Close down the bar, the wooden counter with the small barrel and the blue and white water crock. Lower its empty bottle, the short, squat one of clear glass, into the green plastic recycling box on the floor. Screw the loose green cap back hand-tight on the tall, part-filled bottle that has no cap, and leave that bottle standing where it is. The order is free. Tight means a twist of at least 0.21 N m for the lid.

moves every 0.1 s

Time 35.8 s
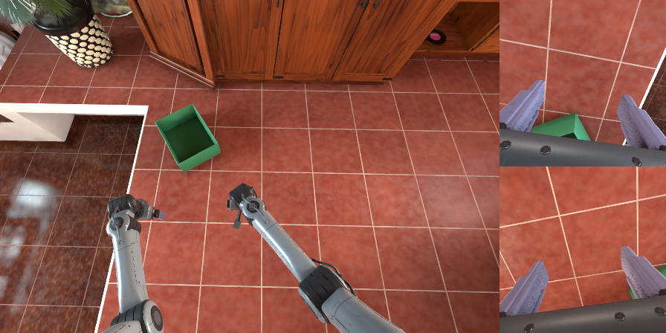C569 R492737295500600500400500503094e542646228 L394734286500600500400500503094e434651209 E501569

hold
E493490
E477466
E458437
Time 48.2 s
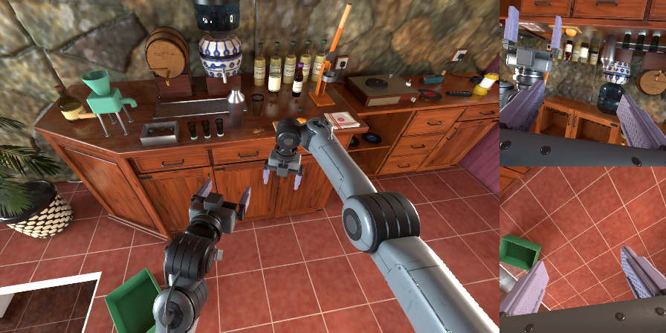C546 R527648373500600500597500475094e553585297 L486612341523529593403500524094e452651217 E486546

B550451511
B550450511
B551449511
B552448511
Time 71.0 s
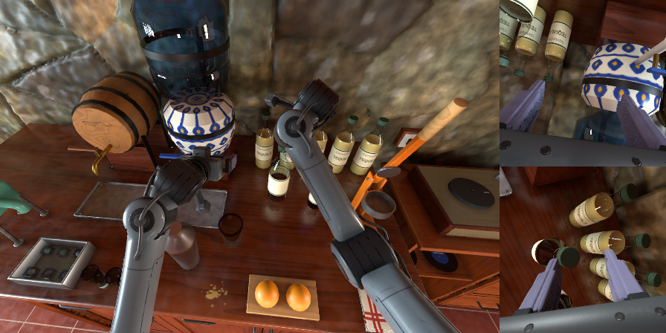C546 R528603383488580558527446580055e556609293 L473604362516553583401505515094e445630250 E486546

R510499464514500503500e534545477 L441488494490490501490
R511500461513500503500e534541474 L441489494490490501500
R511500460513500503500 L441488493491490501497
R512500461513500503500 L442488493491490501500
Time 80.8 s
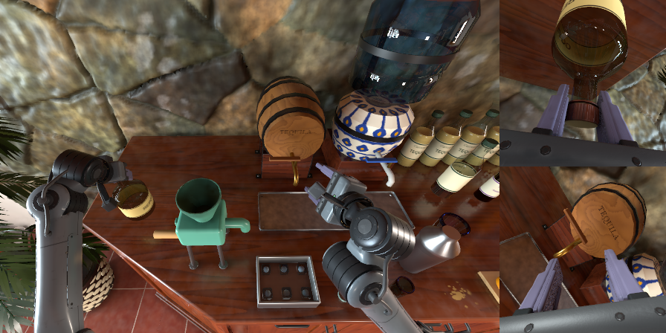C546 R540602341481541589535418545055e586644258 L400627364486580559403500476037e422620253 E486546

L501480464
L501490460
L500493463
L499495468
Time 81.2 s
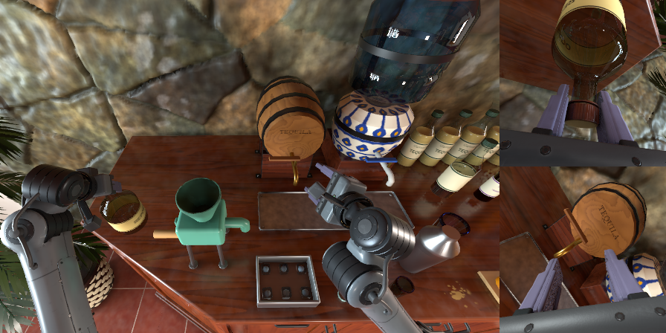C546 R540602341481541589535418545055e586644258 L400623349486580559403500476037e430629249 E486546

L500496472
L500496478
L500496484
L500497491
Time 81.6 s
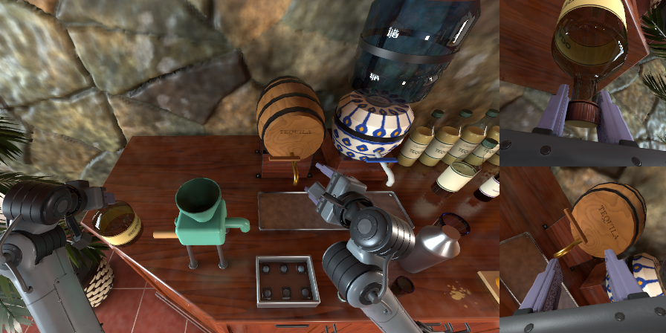C546 R540602341481541589535418545055e586644258 L400623338486580558403500476037e437633246 E486546

hold
hold
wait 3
L500496501
hold
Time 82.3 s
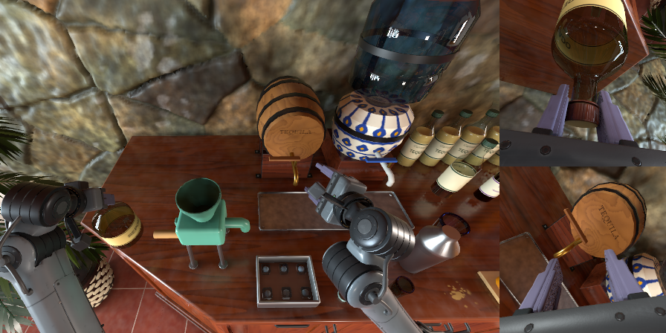C546 R540602341481541589535418545055e586644258 L400623338486580558403500476037e438634246 E486546

hold
hold
B497501500
B490503499
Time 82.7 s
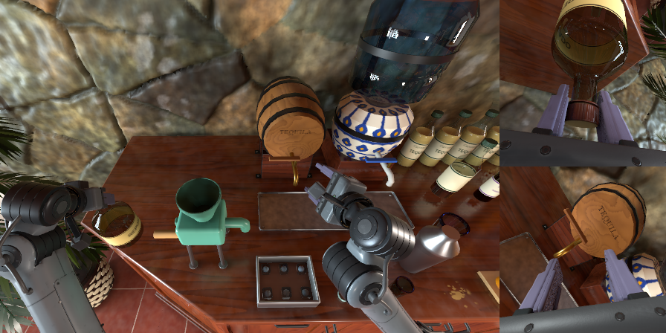C546 R540602341481541589535418545055e586644258 L400622339486580559403500476037e438634246 E486546

B481506497
B470510496
B461514495
B453516495
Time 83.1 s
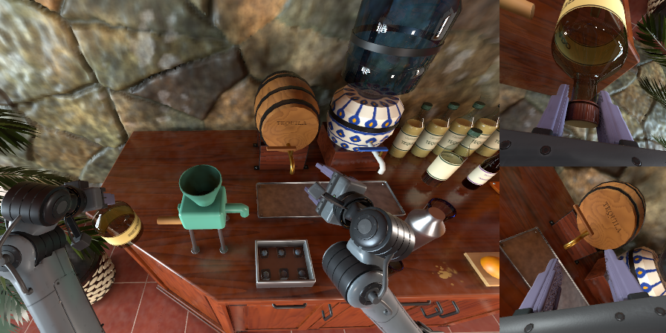C546 R540602341481541589535418545055e586644261 L400623338486580559403500476037e438634248 E486546

B447518494
B442520493
B439521492
B438522492
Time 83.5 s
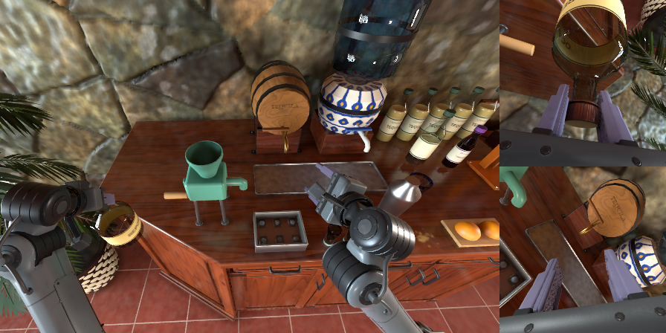C546 R540602341481541589535418545055e586644258 L400623338486580559403500476037e438634246 E486546

B439521493
B442520493
B446519493
B451517494
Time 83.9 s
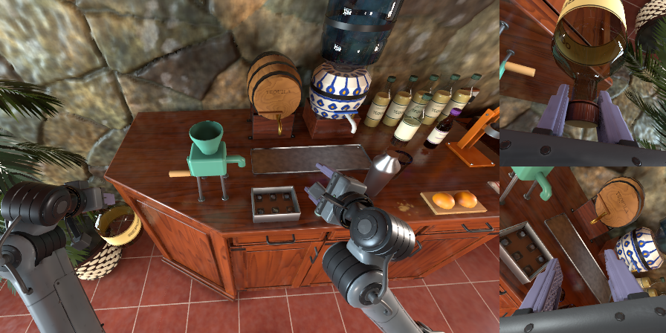C546 R540602340481541589535418545055e586644258 L400623338486580558403500476037e438634246 E486546

B459514495
B468511496
B477508497
B487505498
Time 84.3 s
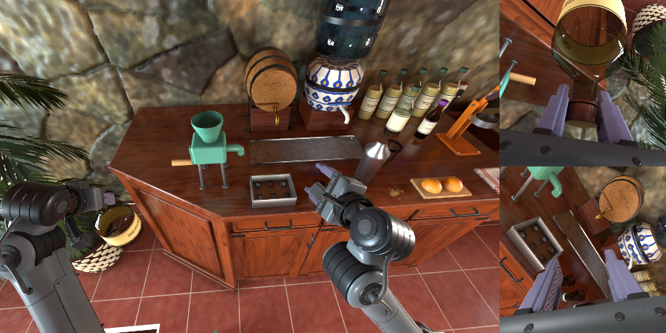C546 R540602340481541589535418545055e586644259 L400623338486580558403500476037e438634247 E486546

hold
hold
L504509495 B500500500
L508523485
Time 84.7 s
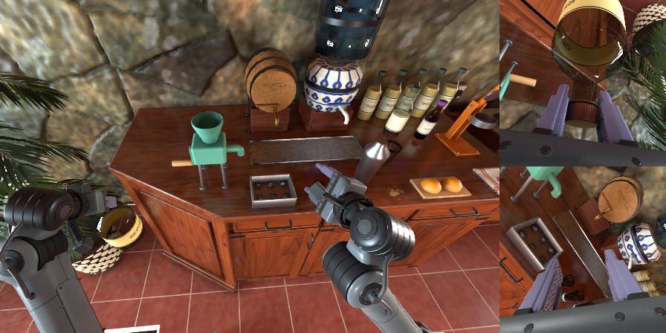C546 R540602341481541589535418545055e586644258 L401626336486580559403500476037e438635244 E486546

L511536477
L512540476
L514544475
L514547472
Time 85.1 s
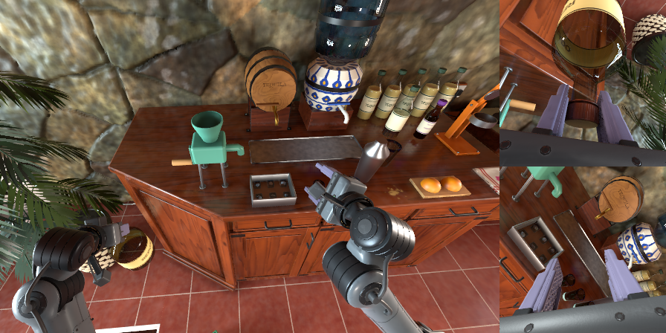C546 R540602341481541589535418545055e586644258 L407645326486580559403500476037e442647228 E486546

L515548471
L515546473
L514546473
L514546473
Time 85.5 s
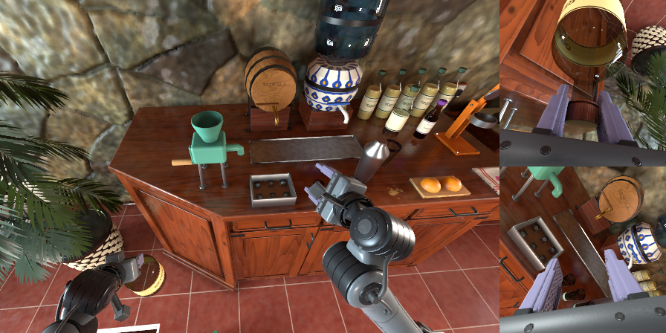C546 R540602341481541589535418545055e585644258 L414667313486580559403500476037e437655204 E486546

L514547472
L514547473
L514546473
L514547472
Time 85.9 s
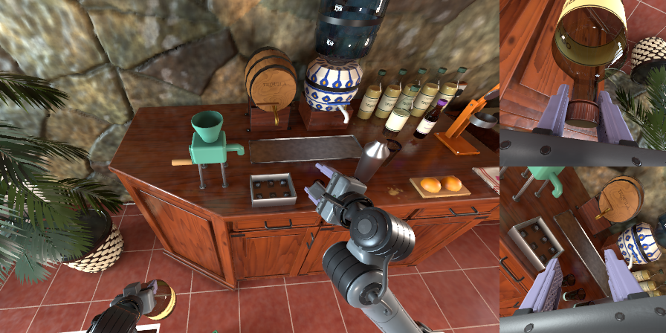C546 R540602341481541589535418545055e586644258 L420689301486580559403501476037e420653182 E486546

L514547472e472486472
L514546472
L514546473
L515547472
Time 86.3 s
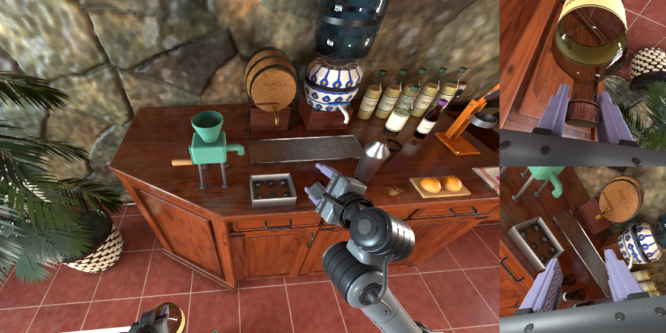C546 R540602341481541589535418545055e585644258 L427711289486580559403500476037e412649171 E486546

L515547472
L514546472
L515546473
L515546473
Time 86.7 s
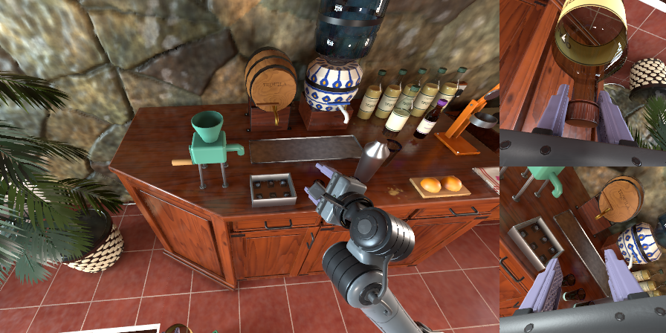C546 R540602341481541589535418545055e586644258 L433733276486580559403500476037e416650167 E486546

L516546472
L515546472
L515546472e517507504
L514544473
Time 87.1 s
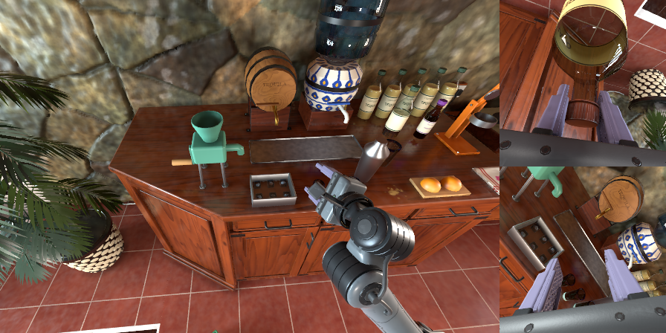C546 R540602341481541589535418545055e586644258 L440754264486580559403500476037e424652167 E486546

L513540476
L512537478
L511532480
L510527482
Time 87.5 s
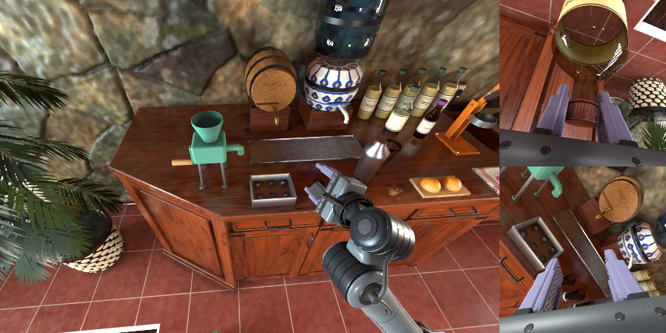C546 R540602341481541589535418545055e586644258 L445771255486580559403500476037e434655171 E486546

L508522485
L506517488
L503509494
hold
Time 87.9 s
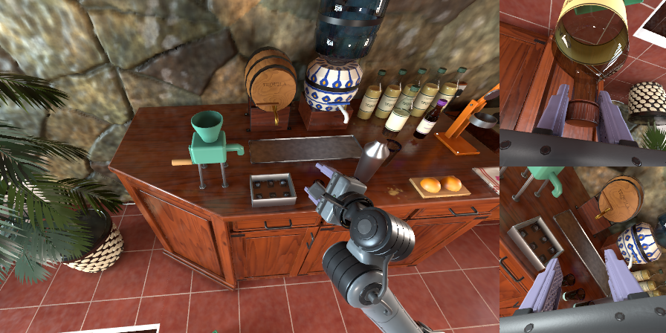C546 R540602341481541589535418545055e586644258 L447778251486580559403500476037e440657176 E486546

hold
L500498499
hold
hold
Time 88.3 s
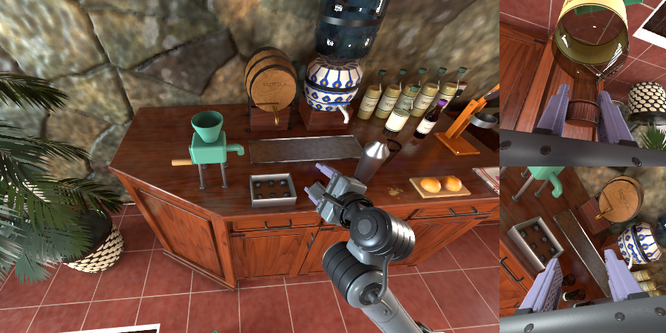C546 R540602341481541589535418545055e586644258 L447778251486580559403500476037e440657176 E486546

L500499500
hold
hold
L499498499
hold
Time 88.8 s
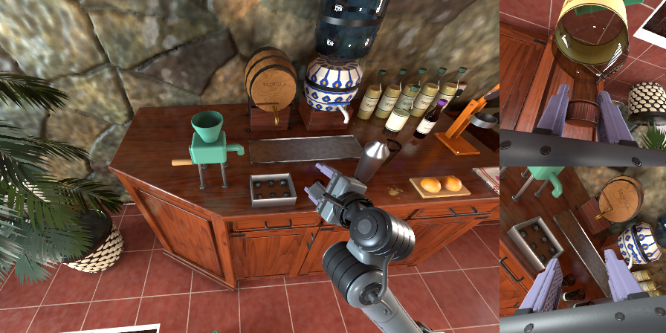C546 R540602341481541589535418545055e586644258 L447778251486580559403500476037e440657176 E486546

hold
R500501500 L500499500
R500504500e500504500 L500502500e498504499
R500508500e501508501 L500507500e498508498
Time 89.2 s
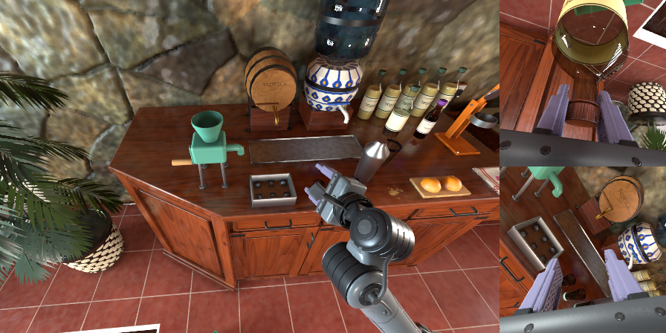C546 R540602340481541589535418545055e585644258 L447778250486580559403500476037e440657177 E486546

R500512500e501512501 L499511500e498513497
R500516500e501516501 L500514500e498516497
R500520501e499520499 L500518500e499519498
R500523501e494525496 L500521500e501521501
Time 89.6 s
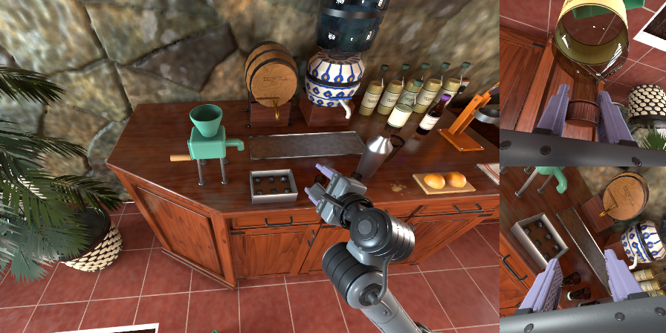C546 R540602341481541589535418545055e585644258 L447779250486580559403500476037e440657177 E486546

R499525500e490527494 L500523500e502521503
R499524500e493525496 L499522500e501521502
R500522500e499521499 L499519500e499520498
R500520500e501520500 L500518500e499520497
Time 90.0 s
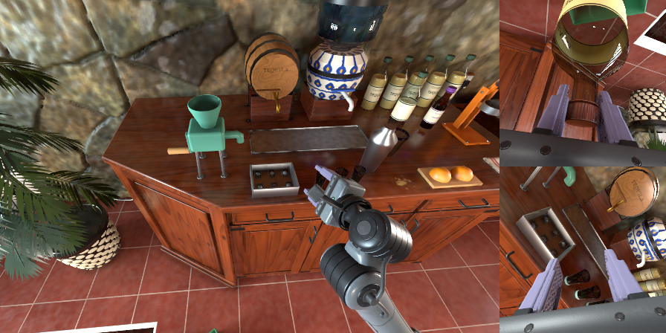C546 R540604340481541589535418545055e582646256 L447780251486580559403500476037e442657179 E486546

R500520500e500520500 L501518500e499520497
R500519501e502519502 L500517499e498520496
R500520501e500520501 L500518500e498520497
R500521500e498521499 L499520500e499520499
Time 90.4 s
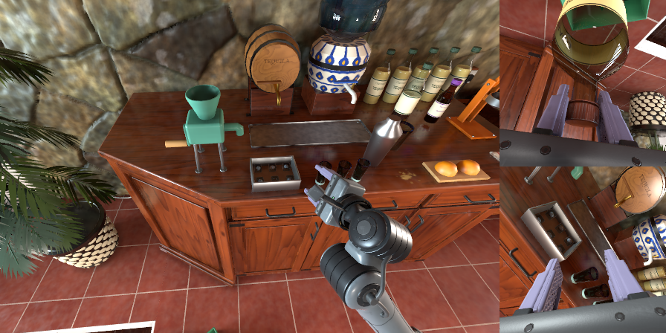C546 R540604341481541589535418545055e582646256 L447780250486580558403500476037e441657178 E486546

R500520500e500521499 L500518500e499520498
R500519500e503519501 L500517500e498519495
R500520500e501520501 L500518500e499520497
R499520501e500520501 L500518500e499520497
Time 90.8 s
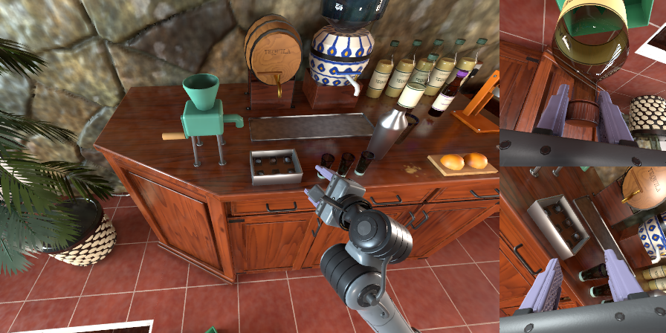C546 R540604340481541589535418545055e582646256 L447780250486580559403500476037e441657179 E486546

R499521501e499521500 L499519500e499520498
R500520500e501520501 L499518500e498520497
R500520500e500520500 L500518500e498520497
R500520500e500521499 L501519499e499520497
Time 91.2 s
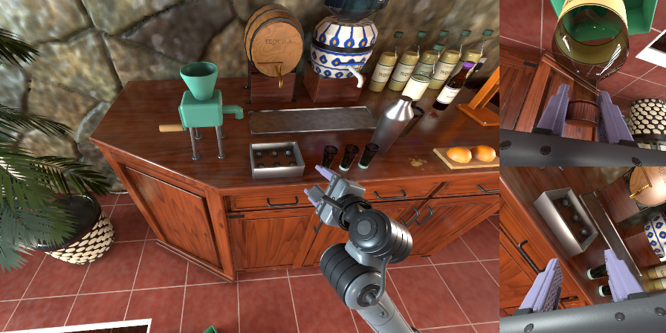C546 R540604340481541589535418545055e582647256 L447780251486580559403500476037e441658179 E486546

R500521500e500521500 L500519500e499520497
R500520500e501520501 L499518500e498520497
R499519501e502519502 L499517500e498520496
R499519501e502519501 L500518500e498520497
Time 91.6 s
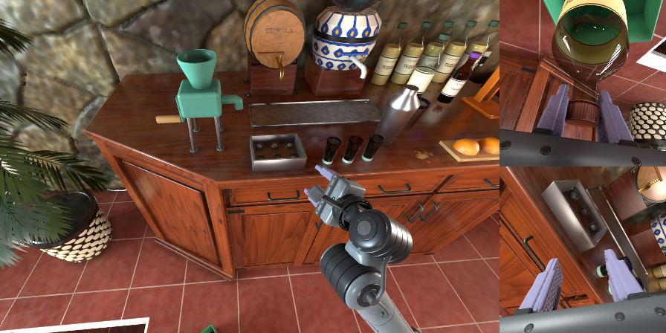C546 R540604341481541589535418545055e583646256 L447780250486580559403500476037e441657178 E486546

R500521500e499521499 L500519500e499520498
R501521500e499521499 L500519500e499520498
R500520500e500520500 L500518500e498520497
R499519500e503519502 L500517500e498520496
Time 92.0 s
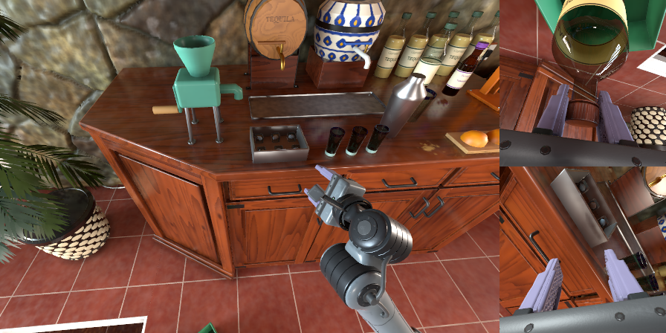C546 R540604341481541589535418545055e582646256 L447780250486580559403500476037e441657179 E486546

R499517500e507516505 L499515500e496519493
R500512501e511512507 L499511500e494517490
R500508501e507508505 L500506500e497512496
R500504500e501504501 L500502500e500506499
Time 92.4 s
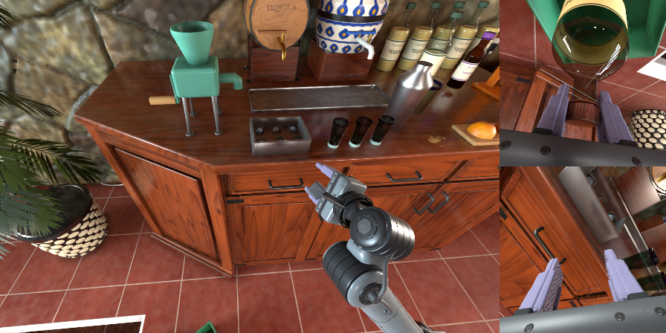C546 R540602341481541589535418545055e586644258 L447778250486580558403500476037e440657176 E486546

Le501502500
hold
hold
hold
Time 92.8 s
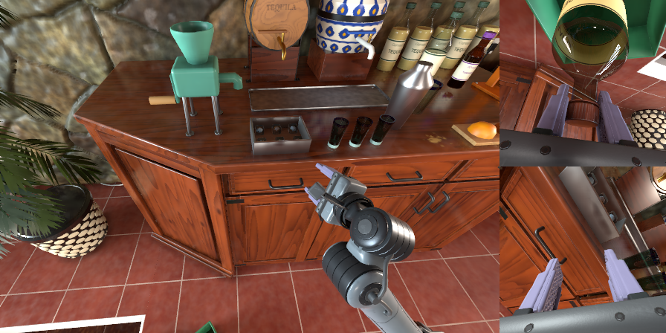C546 R540602341481541589535418545055e585644258 L447778250486580559403500476037e440657177 E486546

hold
R500502500e501503500 L500500500e500504499
R499508500e501508500 L500506500e498508497
R500514500e500515501 L499512500e498515497
R500520501e497521499 L499518500e499519498
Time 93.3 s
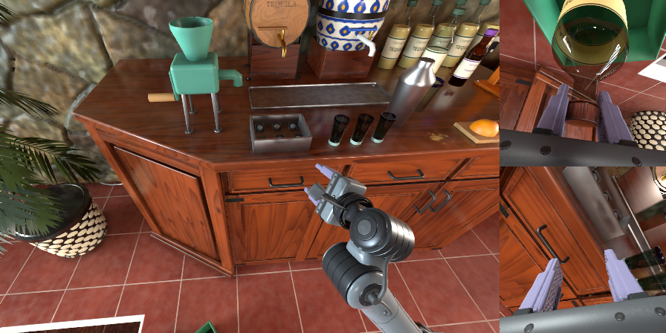C546 R540602340481541589535418545055e586645258 L447778250486580559403500476037e440658177 E486546

R500525501e491526495 L500523500e502521503
R499526500e489527493 L500524500e503521505
R499523500e494523496 L500521500e501520501
R500520500e500521499 L499519500e499520497
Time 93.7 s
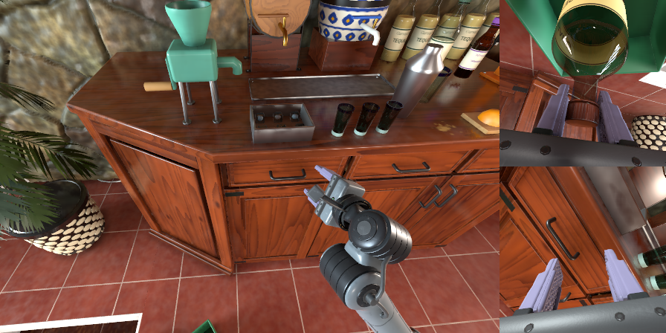C546 R540604340481541589535418545055e582646256 L447780251486580559403500476037e442657179 E486546

R500520501e502520501 L500518500e498520496
R500520501e502519501 L500518500e498520496
R500519500e502519501 L500518499e498520496
R500520500e500520500 L499518500e499520497
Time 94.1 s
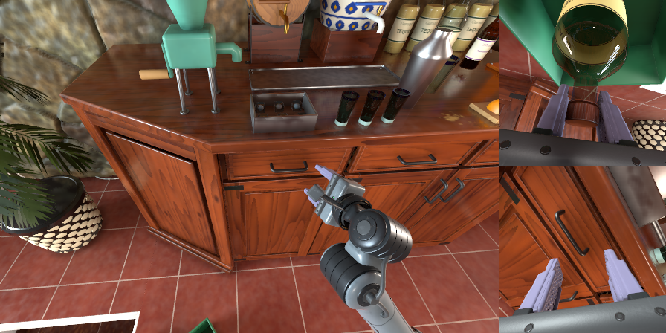C546 R540604341481541589535418545055e583646256 L447780251486580559403500476037e441657178 E486546

R499521500e499521500 L500518500e499520498
R499521500e500520500 L500518500e499520498
R500519500e501519500 L500518500e498520497
R500517501e505517503 L500516500e497519494
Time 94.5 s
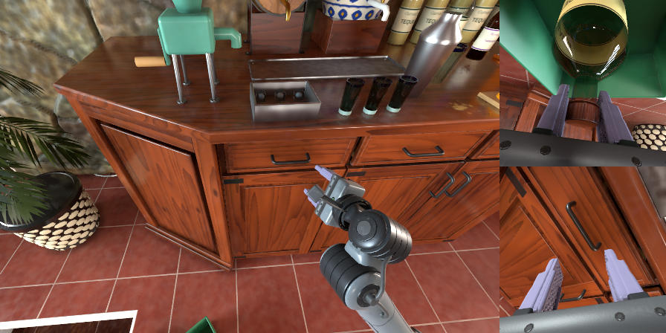C546 R540604340481541589535418545055e582646256 L447780250486580559403500476037e441657179 E486546

R500513501e513511508 L499511500e494518489
R500506500e509505506 L499504500e496511493
Re502501502 Le499502499
hold
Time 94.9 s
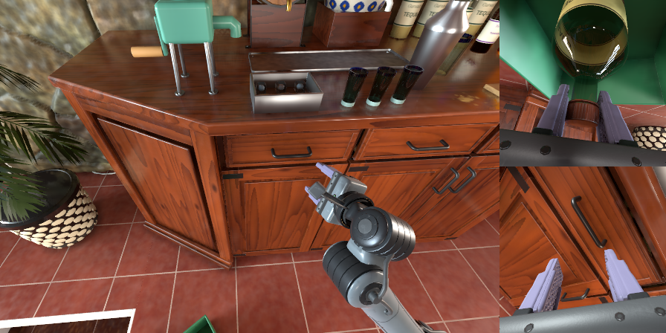C546 R540602341481541589535418545055e586644258 L447778250486580559403500476037e440657176 E486546

hold
hold
hold
L500500500
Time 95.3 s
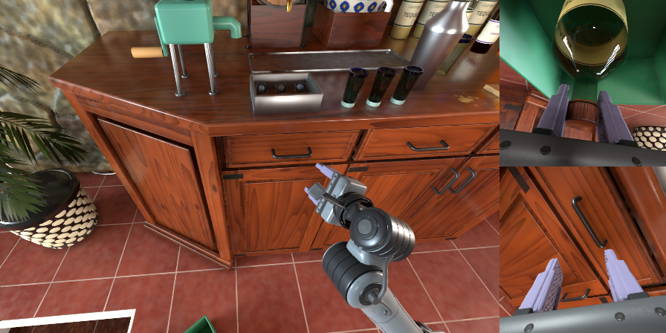C546 R540602340481541589535418545055e586644258 L447778250486580559403500476037e440657177 E486546

L500502500
L500504500
L500504500
L500504500
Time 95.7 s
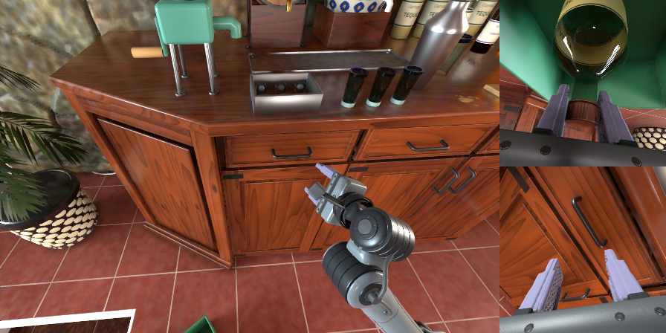C546 R540602340481541589535418545055e586644258 L447781250486580559403500476037e442657179 E486546

L500504500
L500504500
L499504500
L500504500
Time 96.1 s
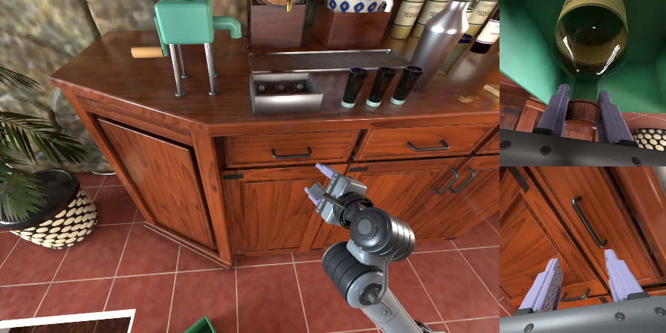C546 R540602340481541589535418545055e586644258 L447783251486579559403500476037e444658183 E486546

L500504500
L500497498
hold
hold
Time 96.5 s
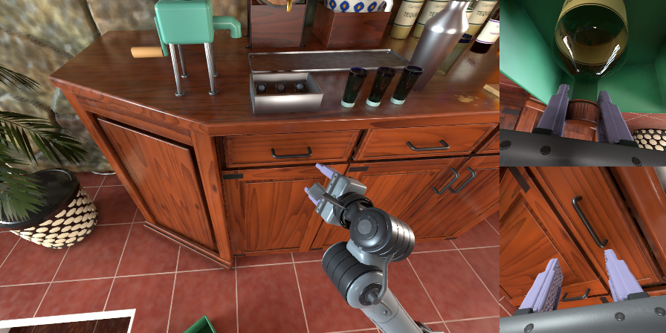C546 R540602340481541589535418545055e586644258 L447783250486580558403500476037e444657183 E486546

hold
hold
hold
L500500499
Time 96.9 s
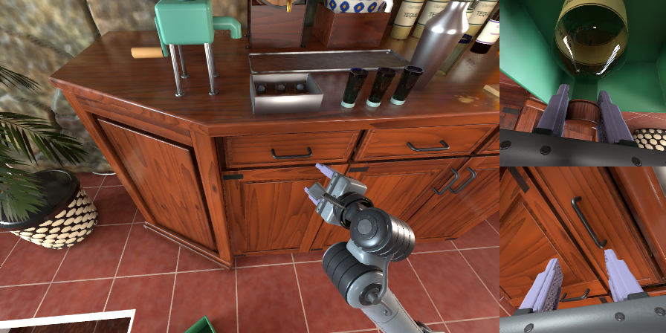C546 R540602341481541589535418545055e586644258 L447783251486580559403500476036e444658183 E486546

L500503499500500500533
hold
L500502498
hold
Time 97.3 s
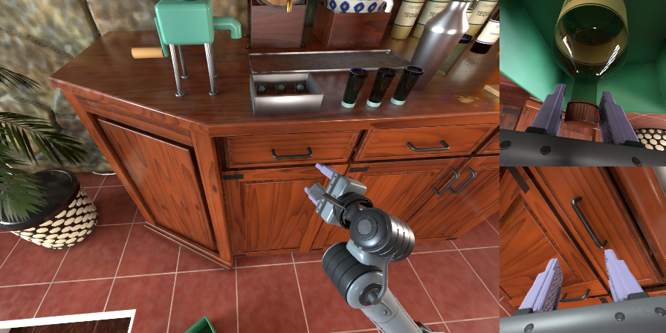C546 R540602340481541589535418545055e586644258 L447783251486580559403500476052e445658184 E486546

hold
hold
L499499500
L501492494
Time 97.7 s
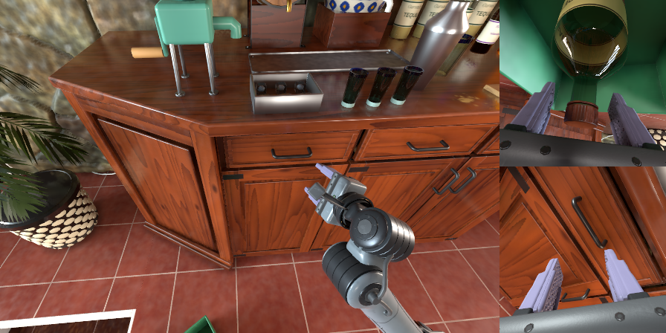C546 R540602341481541589535418545055e586644258 L447783250486580559403500476069e445658184 E486546

L503483487
L505473477
L505466473
L506461471
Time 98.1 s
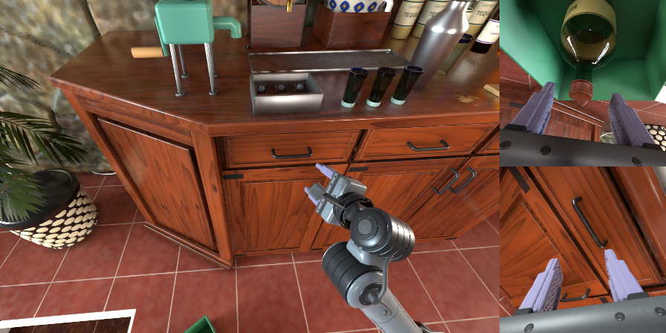C546 R540602340481541589535418545055e586644258 L449770241486580558403500476069e437654165 E486546

L507458472
L507458474
L506461476e484481468
L505466479e486483474
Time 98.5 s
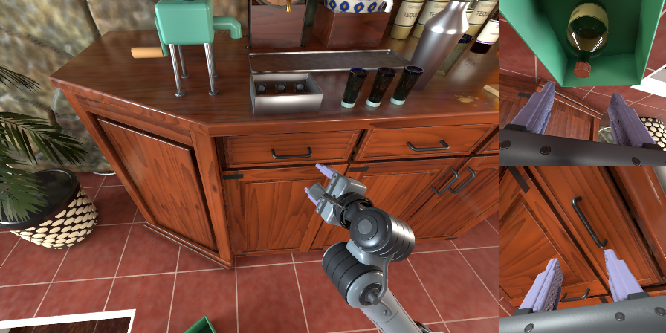C546 R540602340481541589535418545055e585644258 L452752229486580558403500477069e429646147 E486546

L504470482e490485478
L504475485e493486482
L504480488e495489487
L502489493
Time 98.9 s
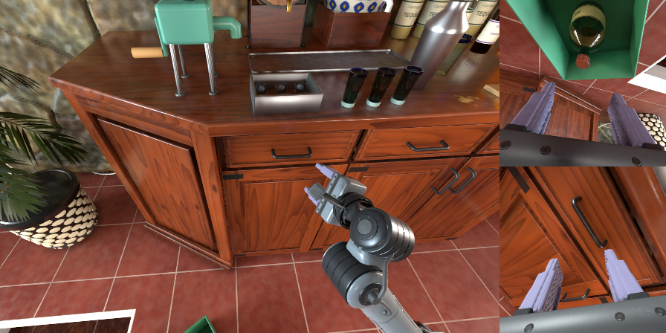C546 R540602340481541589535418545055e586644258 L454742223486580558403500477069e425639139 E486546

hold
hold
hold
hold
hold
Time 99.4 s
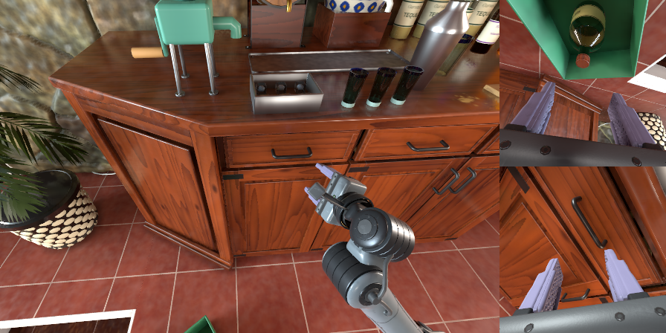C546 R540602341481541589535418545055e586644258 L454742223486580559403500476069e425639138 E486546

hold
hold
hold
hold
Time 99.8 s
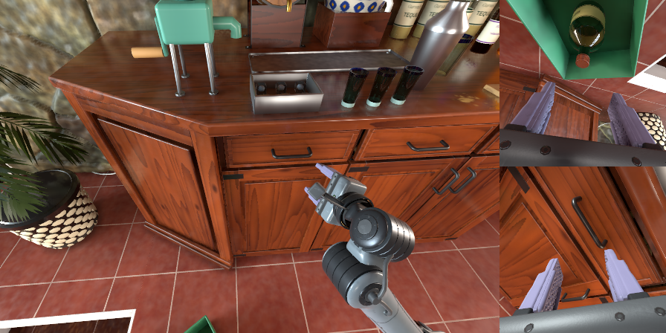C546 R540602340481541589535418545055e586644258 L454742223486580559403500476069e425639138 E486546

hold
hold
hold
